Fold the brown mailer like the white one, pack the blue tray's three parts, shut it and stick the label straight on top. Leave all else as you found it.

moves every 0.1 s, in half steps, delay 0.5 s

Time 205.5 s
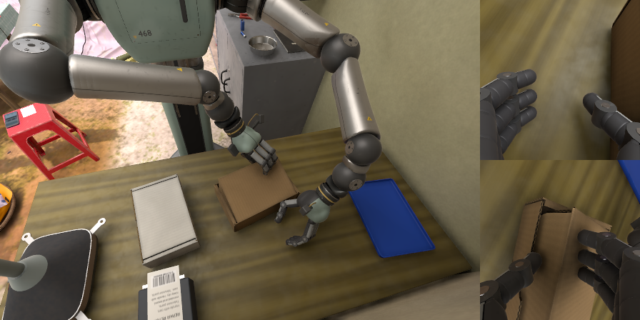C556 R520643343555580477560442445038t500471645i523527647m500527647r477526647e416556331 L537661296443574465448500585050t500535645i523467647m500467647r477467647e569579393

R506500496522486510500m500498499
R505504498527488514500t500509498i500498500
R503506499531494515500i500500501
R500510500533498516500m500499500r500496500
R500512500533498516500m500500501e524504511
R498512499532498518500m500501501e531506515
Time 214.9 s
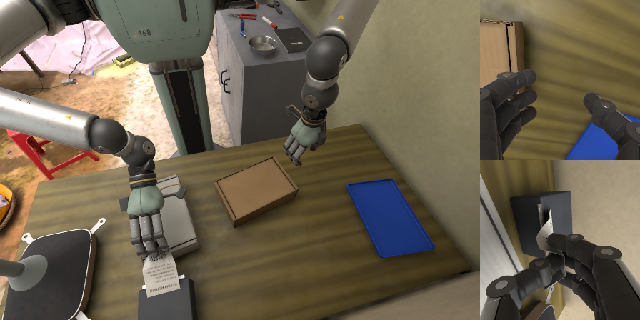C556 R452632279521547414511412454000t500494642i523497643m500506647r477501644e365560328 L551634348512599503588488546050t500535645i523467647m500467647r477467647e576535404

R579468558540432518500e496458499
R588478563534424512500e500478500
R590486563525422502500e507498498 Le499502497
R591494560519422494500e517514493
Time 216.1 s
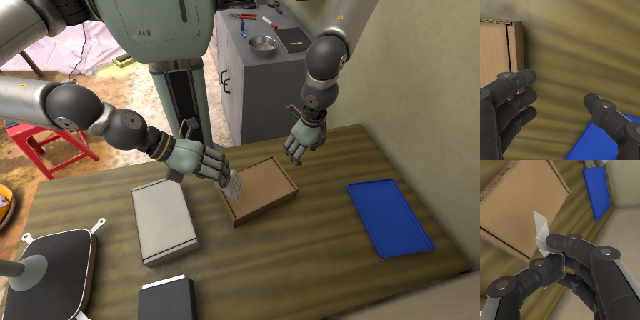C556 R493615317576565503564425484000t500494643i523496643m500506648r477500643e362561329 L551634348513599503588488546050t500535645i523467647m500467647r477467647e576535404

R506504506498494493500
hold
Rt500506498m500484492r500499500
hold
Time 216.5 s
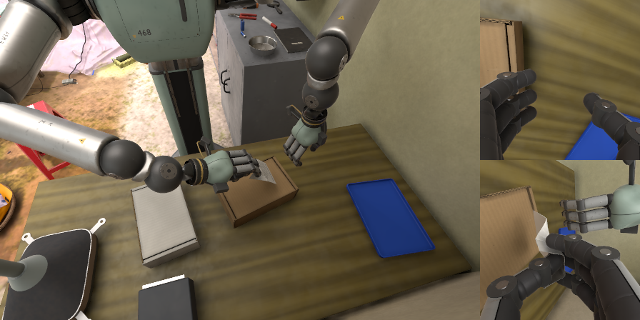C556 R511622327582542538539409514000t500494643i523495643m500506648r477500643e378573327 L552634348512599503588488546050t500535645i523467647m500467647r477467647e576534404

R494508500500500500500 L491502497
R490520499 L479506493
R489530496498498499500 L465510485
R489532496 L452514479
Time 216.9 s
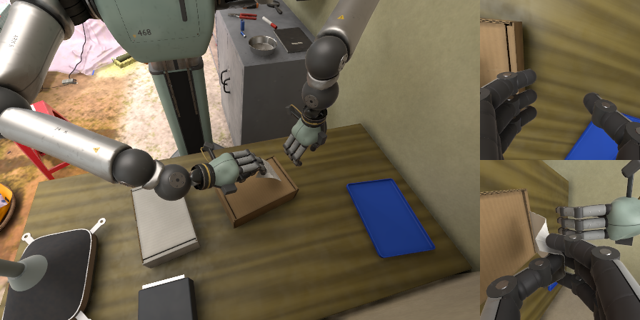C556 R513623328582537542533407518000t500494643i523495643m500506648r477500643e383575328 L551634348512599503588488546050t500535645i523467647m500467647r477467647e576534404

R486532497499498502500 L445518474
R484530497499500504500 L444520474
R483530494495500507500 L447520475e465506449
R481534493495500509500 L450520478e465506454
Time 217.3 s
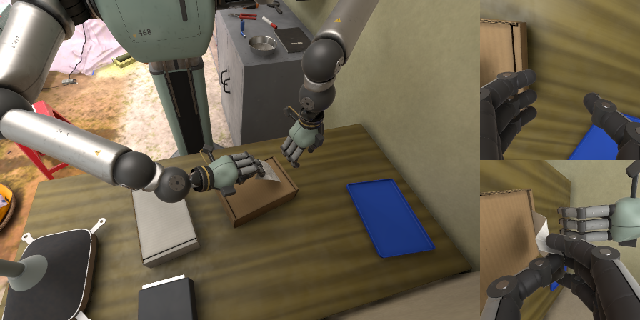C556 R512626328582538543533407518000t500493643i523495643m500506647r477499644e382576328 L549636347512599503588488546050t500535645i523467647m500467647r477467647e575535402

R483530494495500509500 L463520485
R485526495495500509500i500499500m500483492 L478520490
R492514497 L487520495
R497506501499500504500 L490520499
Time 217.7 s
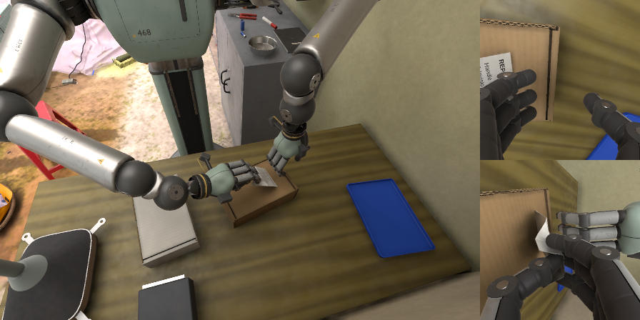C556 R510633326581540543535408519000t500493643i523495643m500506647r477499644e383578329 L538640341512599503588488546050t500535645i523467647m500467647r477467647e569536392

R497502503499500502500 L492516499
L496512501
L497510501r500499500
hold
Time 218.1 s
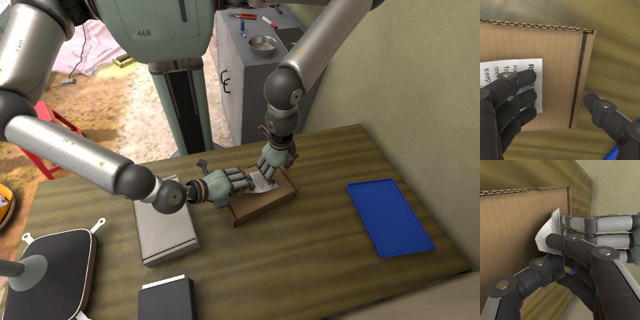C556 R507640324578546541540411523000t500493643i523495643m500505648r477499644e383578328 L531645337513599503588487546050t500535645i523467647m500467647r477467647e564538385

R500498500m500483491r500499500 Lm500497501r500497501
Li500497501
Li500496501m500496501r500496501
Lm500495501r500495501
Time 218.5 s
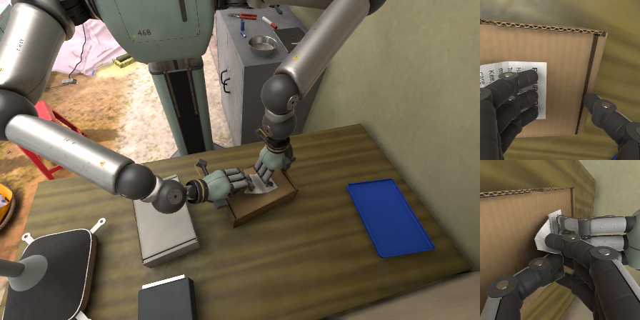C556 R506640325578547541541412523000t500493643i523495643m500505648r477499644e383578328 L530647336512599502588488546049t500535645i523469646m500469646r477469646e563540383

Li500495501
R500498500 Lr500494501
Lm500494502
R500498500t500507498m500482491 Li500495502r500494502
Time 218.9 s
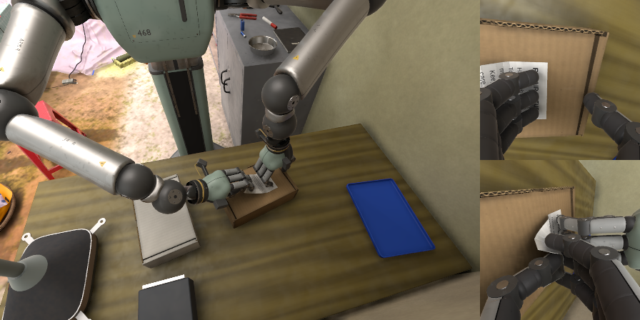C556 R507640325578547541541412523000t500493643i523495643m500505648r477499644e384578328 L529647336511599502588489546048t500535645i523469646m500469646r477470646e563540383

Li500495502m500494502r500494502
Li500495502
Lm500494501r500494501
R500500500499500504500t500504499m500489495 Li500495501
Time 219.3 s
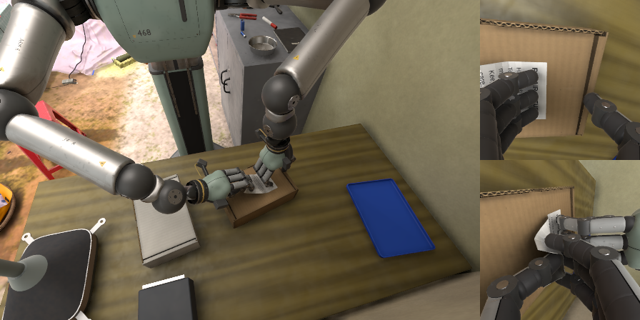C556 R507640325578547541541412523000t500493643i523495643m500505648r477499644e384578328 L530647336511599502588489546049t500535645i523468646m500469646r477469646e563540384

R500500500494500511500t500501500m500499500
R500500500490500518500t500499500i500501500m500501500r500501500 L499512504m500494501r500494501
R499500502488500523500 Li500494501m500494501
R499500502489500526500t500498500i500502500m500500499r500502500 L501514504m500494501r500494501
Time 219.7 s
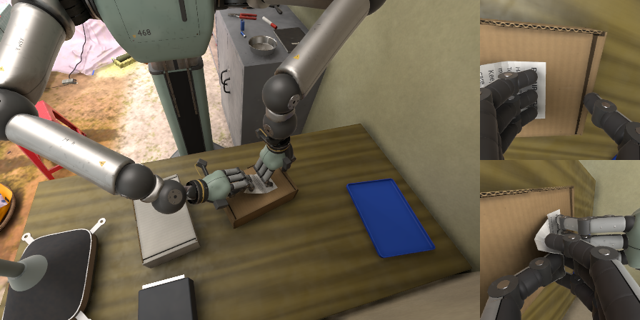C556 R507640324578547541541412523000t500493644i523495643m500505648r477499644e384578328 L530647336511599502588489546050t500535645i523468647m500468647r477468647e563540384

R499500502488500528500t500498500i500502500m500501499r500502500e537450496
R498500499488500523500t500494500i500505500m500504499r500505500
R498500499490500518500t500488500i500514502m500509499r500511502
R496502499494500511500t500483500i500515502m500511499r500515502
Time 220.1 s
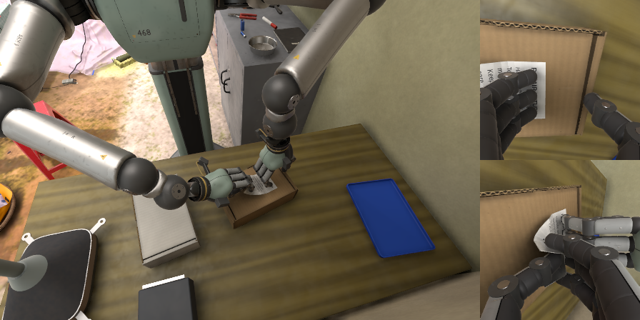C556 R506640324573556538549417528000t500493644i523495643m500507649r477499644e385574327 L529647336511599502588489546050t500535645i523467647m500467647r477467647e563540384

Rt500481500i500516502m500511499r500516502
Rt500483500i500514502m500507500 Li500496501r500496501
Rt500488500r500507501
Rm500501500 Lm500496501
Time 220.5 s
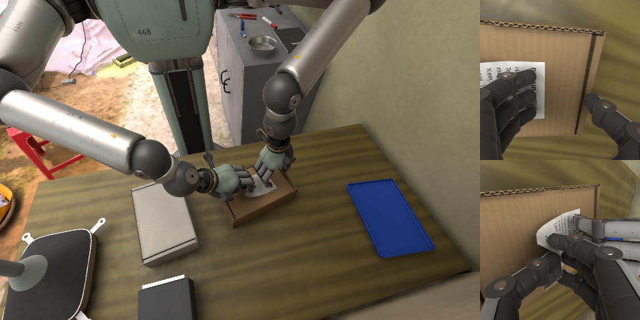C556 R506641324562572533563430534002t500489644i523498643m500509647r477502644e392565326 L530647336511599501588490546051t500535645i523466647m500466647r477466647e563540384

Rt500497500 Lm500497501
Rt500500501 Li500498501r500498501
Rt500502500i500501500 Lm500498501
Rt500504500 Lr500499501
